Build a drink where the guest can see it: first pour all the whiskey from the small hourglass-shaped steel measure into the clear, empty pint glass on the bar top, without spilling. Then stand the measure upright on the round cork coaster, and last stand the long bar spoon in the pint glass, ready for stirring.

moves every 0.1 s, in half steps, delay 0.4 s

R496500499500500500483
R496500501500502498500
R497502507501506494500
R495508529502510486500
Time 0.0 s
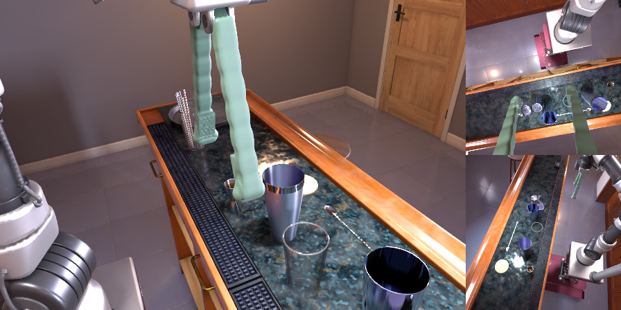C531 R495547324499600500460499592096e414511343

R492518560501514480500
R487526583500518478500
R485530596502518475500
R487534597502516477500
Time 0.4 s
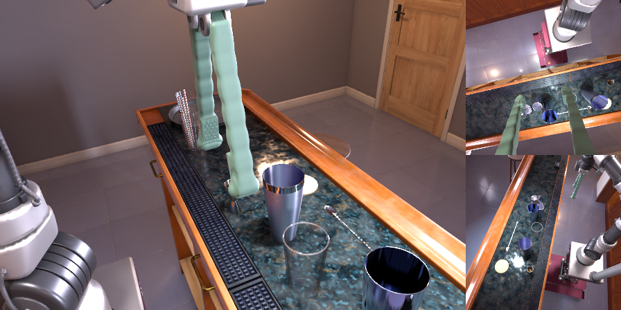C531 R495548326502600501463500593079e412511343

R487534597503516479500
R488536599503516479500e493502495
R486538600503514479500
R485540598503514481500e515496495
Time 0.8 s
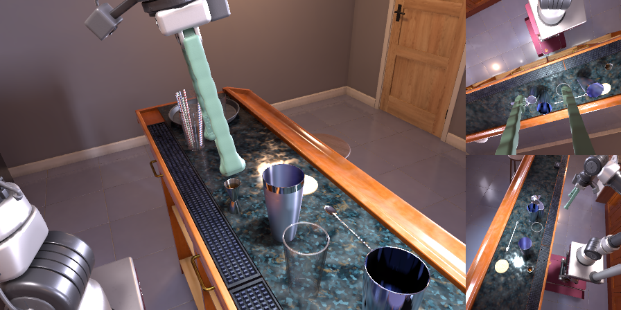C531 R493555344519598499475506597079e395512343

R487542597505514481500e530492499
R488544599505514481500e543488501
R487544595503514483500e556484507
R485546594503512483500e573480512
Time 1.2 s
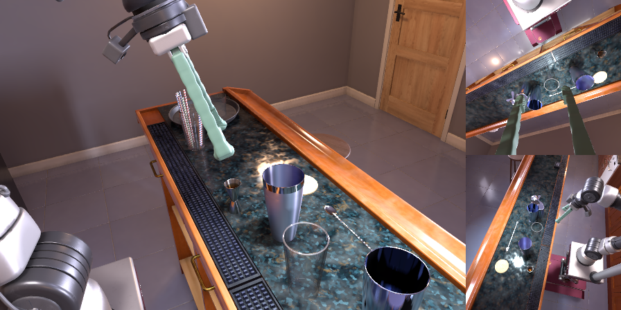C531 R491563366533594496487508599079e384515342

R487548593503512483500e586478518
R487550593503512483500e597476533
R486552589503514483500
R486556587503514483500
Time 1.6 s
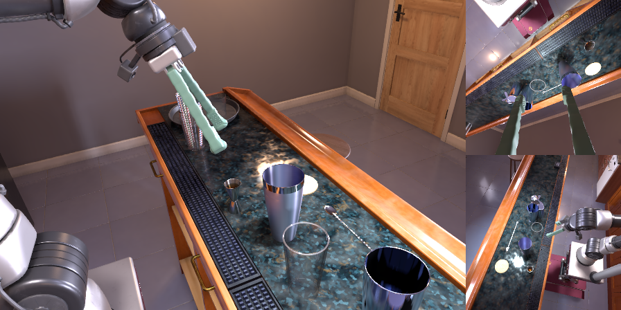C531 R489573387545589493499508600079e383516339

R487556585504512485500
R487560581504512485500
R488564579504512485500
R488570577504512485500
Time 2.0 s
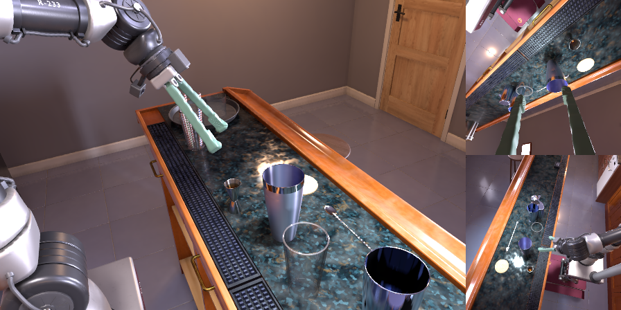C531 R486585407556582488510508599079e394513343

R488576575504512485500
R488582565502512486500
R489590557502512488500
R493586542502510489500
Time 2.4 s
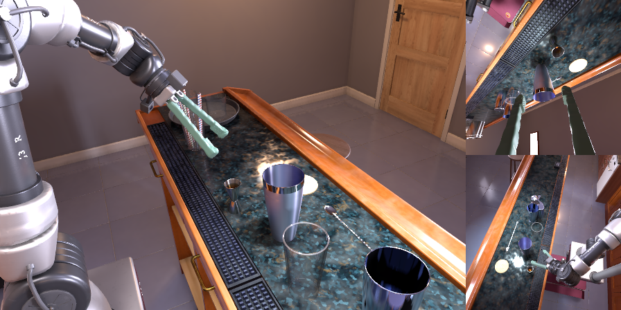C531 R485598425564575483520505598079e417512355

R494578527501506494500
R494560513501502496500
R494540503
R496520499
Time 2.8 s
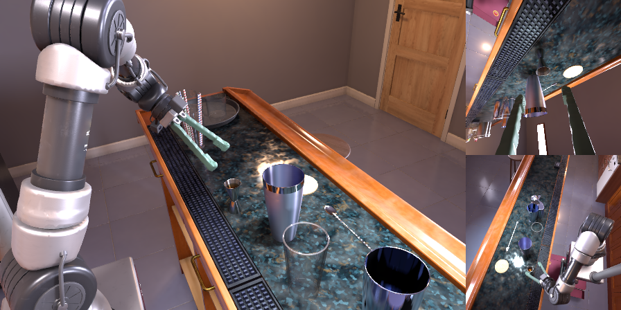C531 R483617439570568478528501596079e439520378

hold
hold
hold
hold
